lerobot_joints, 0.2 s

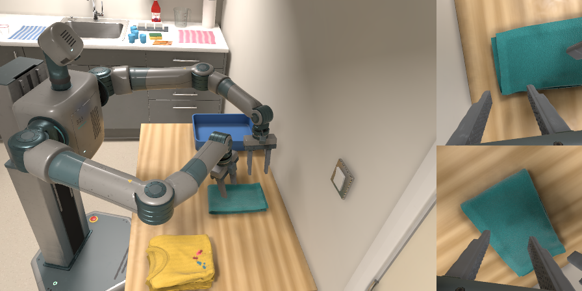R joints 88 17 -88 90 -101 79 -83, 678 16 882, 20 16 -97, 39 89 22, 65. L joints 96 21 -102 63 101 -74 -33, 787 135 895, 11 -13 -99, -96 -28 -7, 60. Torso joints 633. Base. Camera 704 -914 1798, -7 79 -61, 98 16 8
{"right_j1.pos": 87.6, "right_j2.pos": 17.3, "right_j3.pos": -88.4, "right_j4.pos": 89.9, "right_j5.pos": -101.0, "right_j6.pos": 78.7, "right_j7.pos": -82.6, "right_grip.pos": 50, "left_j1.pos": 95.9, "left_j2.pos": 21.1, "left_j3.pos": -101.5, "left_j4.pos": 63.3, "left_j5.pos": 100.6, "left_j6.pos": -74.4, "left_j7.pos": -33.2, "left_grip.pos": 47, "t1.pos": 633.1, "forward.pos": 0.0, "left.pos": 0.0, "turn_left.pos": 0.0}

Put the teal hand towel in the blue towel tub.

{"right_j1.pos": 88.7, "right_j2.pos": 15.7, "right_j3.pos": -89.9, "right_j4.pos": 92.0, "right_j5.pos": -101.6, "right_j6.pos": 80.2, "right_j7.pos": -87.2, "right_grip.pos": 53, "left_j1.pos": 95.9, "left_j2.pos": 21.1, "left_j3.pos": -101.5, "left_j4.pos": 63.3, "left_j5.pos": 100.6, "left_j6.pos": -74.4, "left_j7.pos": -33.2, "left_grip.pos": 47, "t1.pos": 633.1, "forward.pos": 0.0, "left.pos": 0.0, "turn_left.pos": 0.0}
